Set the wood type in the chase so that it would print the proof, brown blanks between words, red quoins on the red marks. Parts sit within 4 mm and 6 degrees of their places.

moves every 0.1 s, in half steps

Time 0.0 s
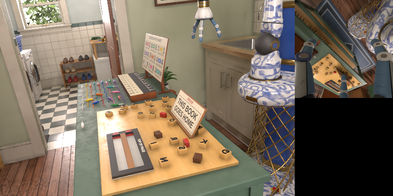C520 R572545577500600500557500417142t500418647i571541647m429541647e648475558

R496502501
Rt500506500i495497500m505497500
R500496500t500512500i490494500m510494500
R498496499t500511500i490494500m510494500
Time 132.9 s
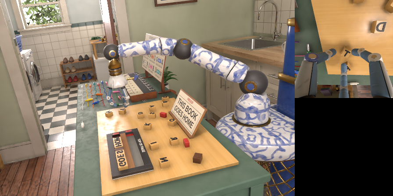C520 R457606518502600505467506406046t500469647i527516647m473515647e530552523

R494508506
R496518510
R494526510
R494530506t500503500i498498500m502499500
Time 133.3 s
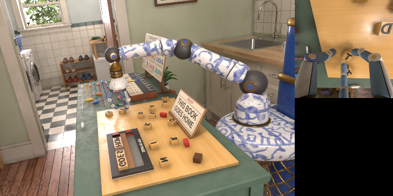C520 R458610519502600505467506406046t500469647i526516647m473515647e531552525

R492524502t500509500i493496500m507496500
R492514502t500513500i490494500m510494500
R492506502t500504500i497498500m503498500
Rt500503498i495497498m505497498
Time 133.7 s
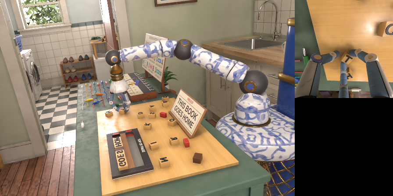C520 R458612519502600505467505406031t500479647i522511647m478511647e531553526

Rt500502498i493497497m507497497
Rt500505498i491496497m509496497
Rt500504499
hold
hold
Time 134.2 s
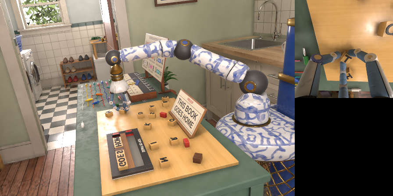C520 R458612519502600505467505406025t500483645i521509646m479509646e531553526

hold
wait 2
R492490500
R492476498
R494464486498496500500
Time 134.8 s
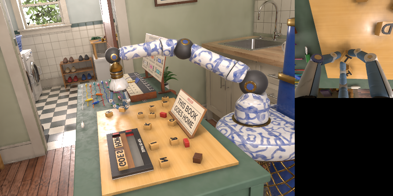C520 R458609518502600505468505405025t500483645i521509646m479509646e531552526

R500460468500494502500e542448518
R506466434500490504500e546440516
R514476402500484504500e546436506
R518488380498482504500e542438498
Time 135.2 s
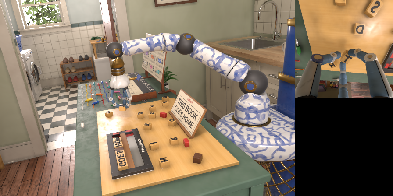C520 R461602501499600505477505403025t500483645i521509646m479509646e533546523

R522498374498482504500e536444494
R522500370498482504500e530450488
R522500370498480504500e524454482
R520500370496480504500e520458476
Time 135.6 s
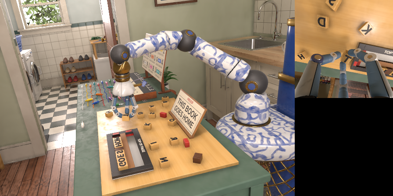C520 R467602473495600505491504400025t500483645i521509646m479509646e533541515

R522502370496482504500e518462470
R522500368496482504500e514468464
R522500368496480504500e510470460
R520500368496480504500e508474454
